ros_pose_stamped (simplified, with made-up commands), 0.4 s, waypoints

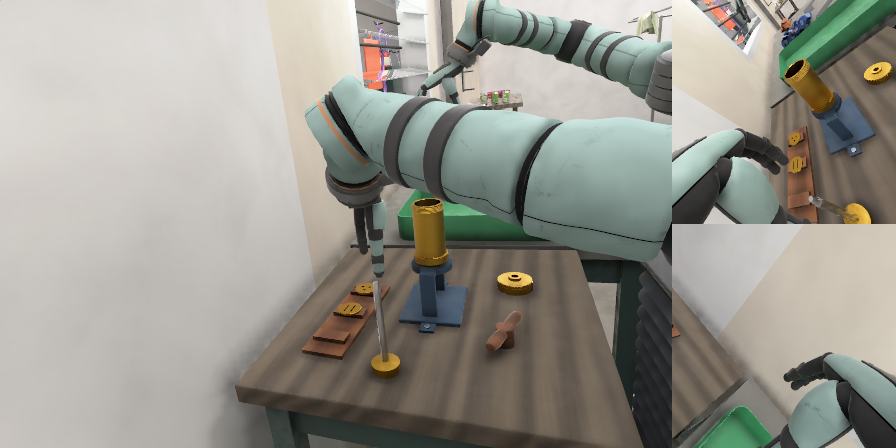R 540 -277 294, 0 0 -100, 100 0 0, 81, tips 13 -10 103, 18 89 104, 3 90 105. L 591 204 177, 0 -1 -100, -34 94 0, 62, tips 13 -2 104, 18 -76 105, 3 -76 105. Camera 459 694 391, 32 -89 -31, -95 -29 -14
right_pose: {position: {x: 0.5397, y: -0.2766, z: 0.2935}, orientation: {x: -0.707, y: -0.707, z: 0.001, w: 0.001}}
right_gripper: {position: 0.0806}
right_thumb: {thumb_x: 0.0126, thumb_y: -0.0103, thumb_z: 0.1033}
right_index: {index_x: 0.0178, index_y: 0.0890, index_z: 0.1043}
right_middle: {middle_x: 0.0034, middle_y: 0.0896, middle_z: 0.1053}
left_pose: {position: {x: 0.5914, y: 0.2036, z: 0.1772}, orientation: {x: 0.175, y: -0.985, z: 0.002, w: 0.002}}
left_gripper: {position: 0.0622}
left_thumb: {thumb_x: 0.0132, thumb_y: -0.0016, thumb_z: 0.1043}
left_index: {index_x: 0.0178, index_y: -0.0765, index_z: 0.1053}
left_middle: {middle_x: 0.0031, middle_y: -0.0762, middle_z: 0.1052}

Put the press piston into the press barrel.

right_pose: {position: {x: 0.5396, y: -0.2772, z: 0.2939}, orientation: {x: -0.707, y: -0.707, z: 0.000, w: 0.000}}
left_pose: {position: {x: 0.5909, y: 0.2032, z: 0.1682}, orientation: {x: 0.173, y: -0.985, z: 0.001, w: 0.002}}
left_gripper: {position: 0.0621}
left_thumb: {thumb_x: 0.0131, thumb_y: -0.0019, thumb_z: 0.1043}
left_index: {index_x: 0.0180, index_y: -0.0770, index_z: 0.1054}
left_middle: {middle_x: 0.0030, middle_y: -0.0760, middle_z: 0.1052}
